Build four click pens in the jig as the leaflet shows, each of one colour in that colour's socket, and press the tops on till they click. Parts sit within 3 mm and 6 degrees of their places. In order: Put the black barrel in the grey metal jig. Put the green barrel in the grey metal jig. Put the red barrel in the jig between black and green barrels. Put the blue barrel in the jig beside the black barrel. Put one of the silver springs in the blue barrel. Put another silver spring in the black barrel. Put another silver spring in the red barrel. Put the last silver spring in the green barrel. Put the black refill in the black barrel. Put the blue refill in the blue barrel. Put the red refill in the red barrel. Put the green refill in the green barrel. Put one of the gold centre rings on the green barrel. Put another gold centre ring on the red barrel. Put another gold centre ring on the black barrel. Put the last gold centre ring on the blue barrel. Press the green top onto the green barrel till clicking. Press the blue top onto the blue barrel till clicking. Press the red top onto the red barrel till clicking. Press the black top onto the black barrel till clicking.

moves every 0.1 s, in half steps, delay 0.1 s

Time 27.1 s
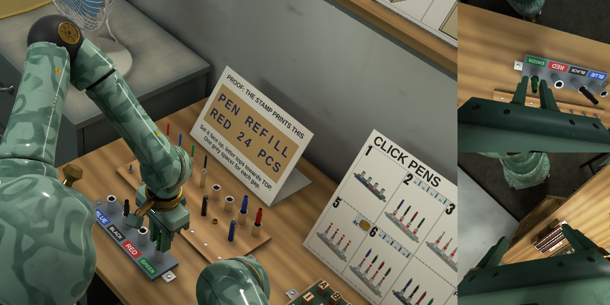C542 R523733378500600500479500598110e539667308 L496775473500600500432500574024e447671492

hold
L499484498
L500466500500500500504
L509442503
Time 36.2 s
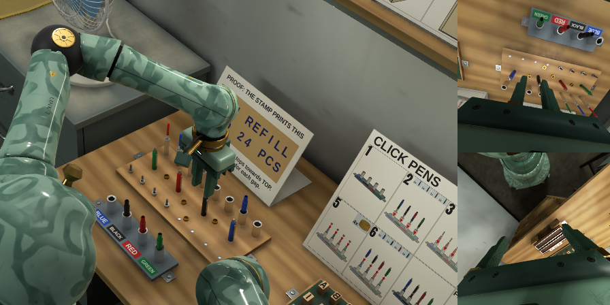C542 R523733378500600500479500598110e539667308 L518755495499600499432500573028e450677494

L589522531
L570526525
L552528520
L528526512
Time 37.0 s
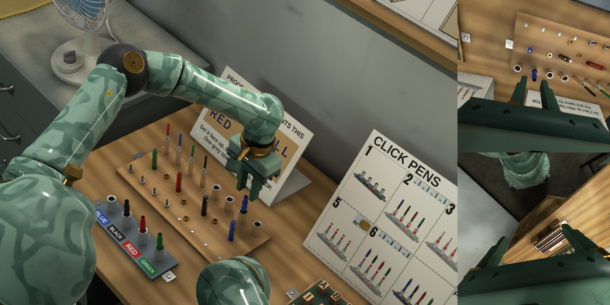C542 R523733378500600500479500598110e539667308 L540764503500600500432500574028e475680489

hold
hold
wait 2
L500516500
L500532500
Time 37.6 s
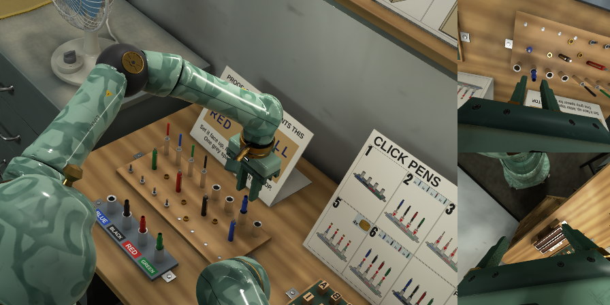C542 R523733378500600500479500598110e539667308 L540765503500600500432500574028e475680489

L500540500
L500540500
L499530498
L499518498
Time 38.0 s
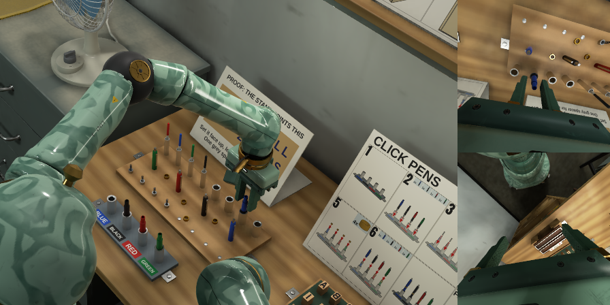C542 R523733378500600500479500598110e539667308 L540773503500600500432500574028e477684489

L499508498
hold
hold
L498498501500500500481
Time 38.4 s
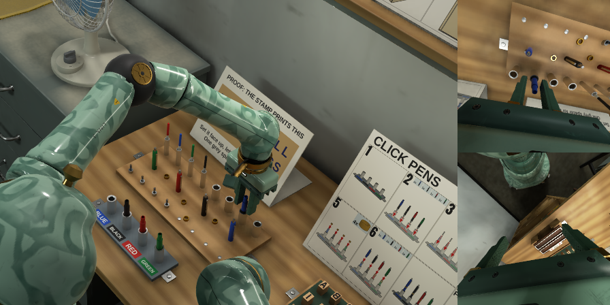C542 R523733378500600500479500598110e539667308 L540775503500600500432500574028e478685489

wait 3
L499500498500500500497
hold
hold
L500484500
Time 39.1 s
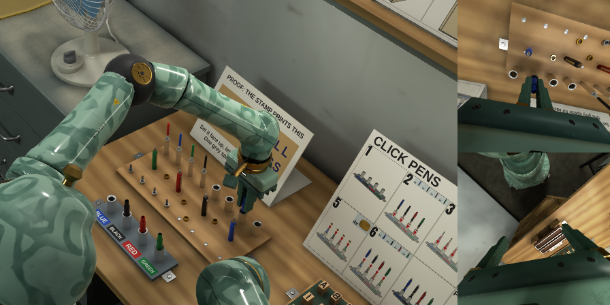C542 R523733378500600500479500598110e539667308 L540775503500600500432500574011e478685489

L500468500
L499448498
L493436500
L464434500
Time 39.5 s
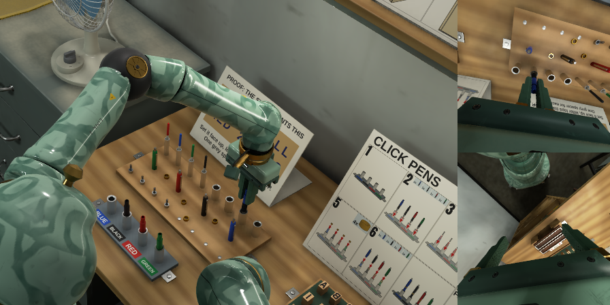C542 R523733378500600500479500598110e539667308 L540769503500600500432500574011e476682489

L432444500
L409460502e391494529
L400478503
L409490502
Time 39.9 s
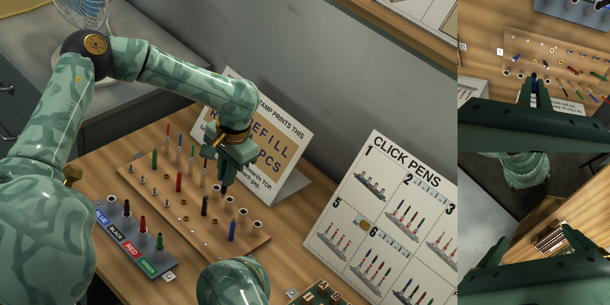C542 R523733378500600500479500598110e539667308 L524756503501600500432500574011e460677493

L422496500e410544518
L430498500e418562515
L440500500e432554508
L450500498e452508497
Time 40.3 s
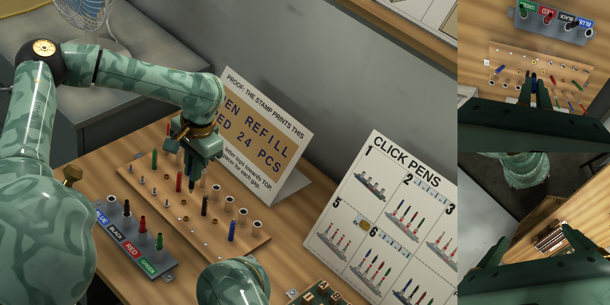C542 R523733378500600500479500598110e539667308 L508755504501600500432501574011e438687497

L452500497e465464488
L448500499e468444481
L440502500
L419504502
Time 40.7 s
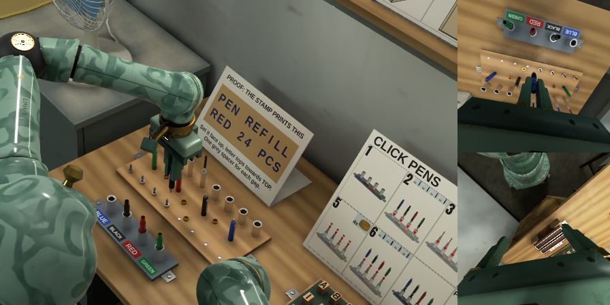C542 R523733377500600500479500598110e539667308 L500756503500600500432500574011e430683495

L399506501
L392508501
L401514500
L422520500
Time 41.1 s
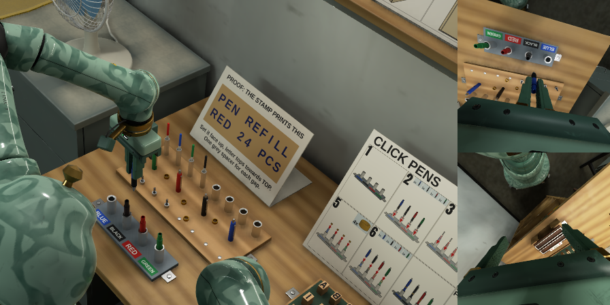C542 R523733377500600500479500598110e539667308 L477757504501600501432500574011e417670486

L447522500
L474520501
L493516500
hold
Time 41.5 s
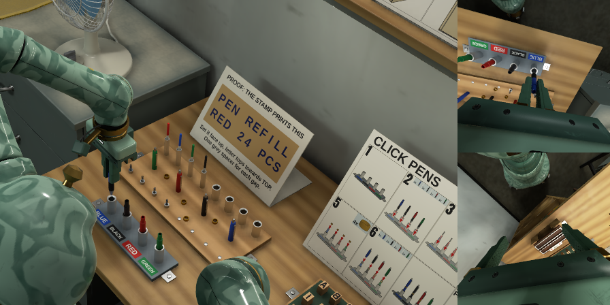C542 R523733378500600500479500598110e539667308 L468762504500600500432500574011e411668482

L500502500
hold
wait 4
L500510500
L498524501e501518512
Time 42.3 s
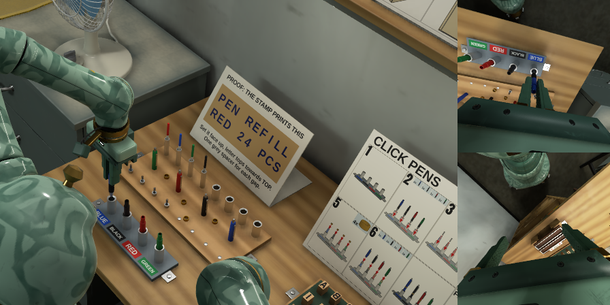C542 R523733378500600500479500598110e539667308 L468763504500600500432499574011e411668482

L499534503
L500538500
L500536500
L500532500
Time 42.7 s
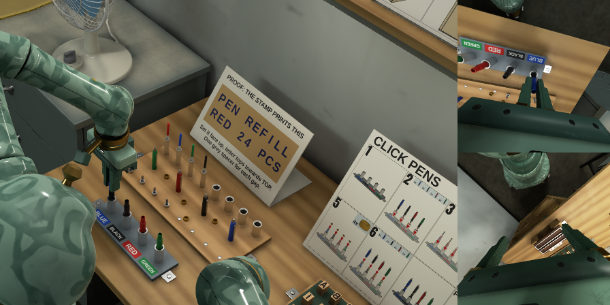C542 R523733378500600500479500598110e539667308 L468770504500600500432500574011e412672485

L499522498
L499514498500500500513
hold
hold
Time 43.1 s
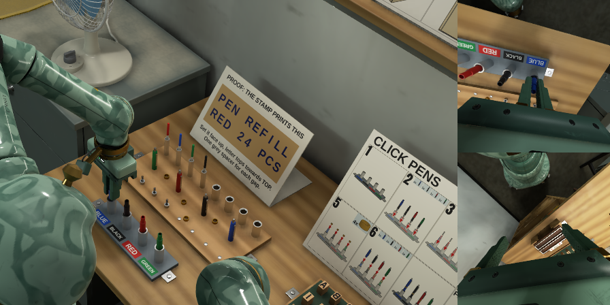C542 R523733378500600500479500598110e539667308 L468775504500600500432500574013e414675487

hold
hold
hold
L500484500
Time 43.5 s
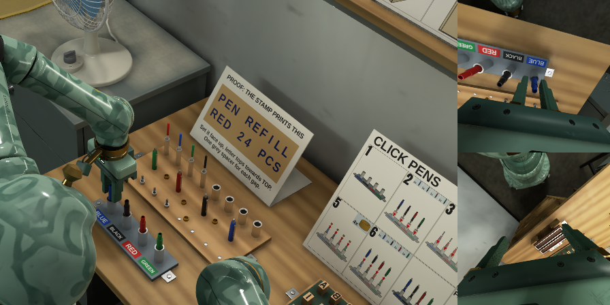C542 R523733378500600500479500598110e539667308 L468775504500600500432499574024e414675487

L500466500500500500497
L501444504
L502430513
L508436540
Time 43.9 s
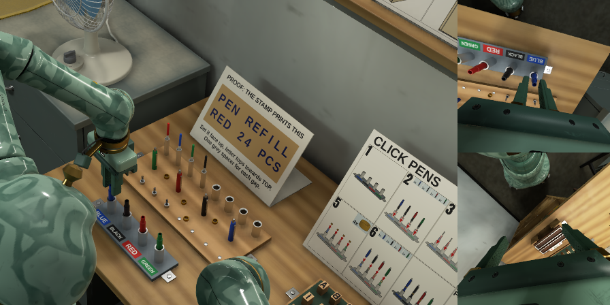C542 R523733378500600500479500598110e539667308 L468770505500600500432499574021e412671485

L515456567e506514508
L519494584
L519532588
L518556582
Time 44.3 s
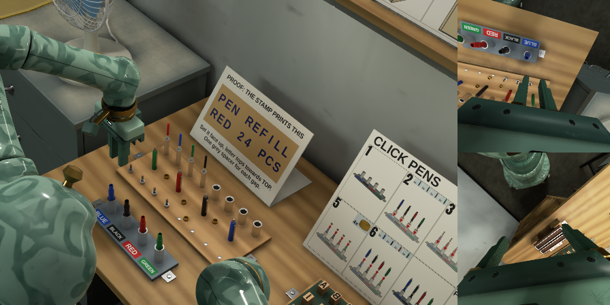C542 R523733377500600500479500598110e539667308 L471759518500600500432500574021e414673486

L515568572
L512566553
L505558533502500499500
L501542516
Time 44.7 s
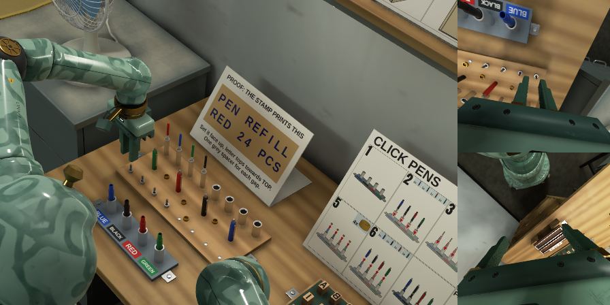C542 R523733378500600500479500598110e539667308 L474771532500600499432500574021e422686494

L501526504
L500514500
hold
hold
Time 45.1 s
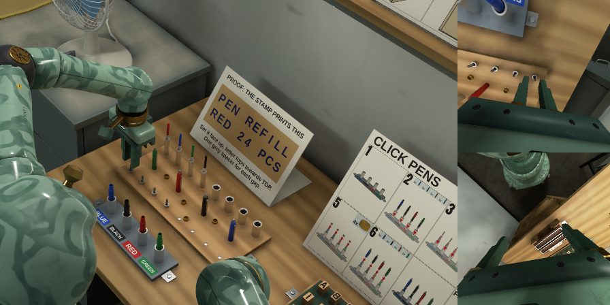C542 R523733378500600500479500598110e539667308 L475779535500600500432500574021e424691495

hold
hold
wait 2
L498512501
L498524504
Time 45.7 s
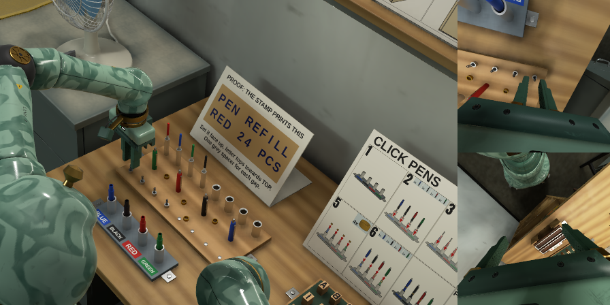C542 R523733378500600500479500598110e539667308 L475779535500600500432500574021e424691495

L499524503
L498516501
L499508498
hold
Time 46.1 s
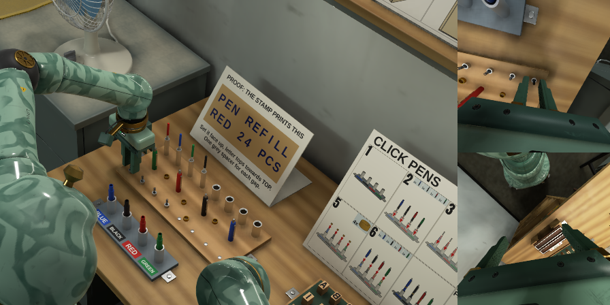C542 R523733378500600500479500598110e539667308 L474784536500600500432500574021e425693496

L500500500
L498498501500500500479
hold
hold
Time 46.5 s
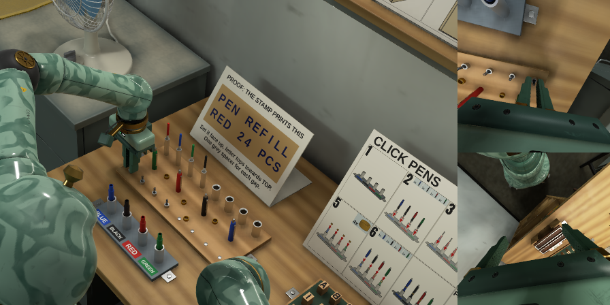C542 R523733378500600500479500598110e539667308 L474784536500600500432500574004e425693496

hold
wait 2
L500484500
L499466498
L499448491
